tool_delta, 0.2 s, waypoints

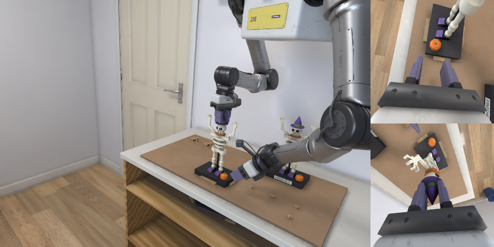R 165 292 953, 0 100 0, -88 0 -48, 26. L 232 479 844, -53 71 47, 66 -1 75, 41. Base. Camera 1366, 2 32 95, 100 -5 0

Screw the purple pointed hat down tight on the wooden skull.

R500500500500499538494 L500501500 B500500500
